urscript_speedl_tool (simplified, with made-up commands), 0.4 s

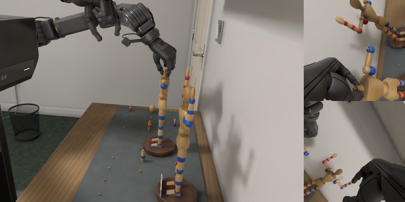R -100 83 609, 33 91 -25, 94 -33 4, 18, tips 13 18 105, 13 61 105, 5 36 62, -9 34 55, -18 33 50. L 60 230 823, 19 93 30, -80 -3 60, 4, tips 13 -26 105, 13 -49 106, 6 -37 57, -8 -35 50, -18 -34 46. Base. Camera 538, 2 38 93, 100 -6 0

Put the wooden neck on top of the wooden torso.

right: speedl(in_tool([0.000, 0.000, 0.000, 0.00, 0.00, 0.00]), a=5)
right: rq_move(197)
right: set_thumb([0.000, 0.000, 0.000])
right: set_index([0.000, 0.000, 0.000])
right: set_middle([0.000, 0.000, 0.000])
right: set_ring([0.000, 0.000, 0.000])
right: set_little([0.000, 0.000, 0.000])
left: speedl(in_tool([0.001, 0.000, 0.002, 0.00, 0.00, 0.00]), a=5)
left: rq_move(255)
left: set_thumb([0.000, 0.008, 0.000])
left: set_index([-0.003, -0.008, 0.002])
left: set_middle([0.000, 0.000, 0.000])
left: set_ring([0.000, 0.000, 0.000])
left: set_little([0.000, 0.000, 0.000])
set_base([0.000, 0.000, 0.000])
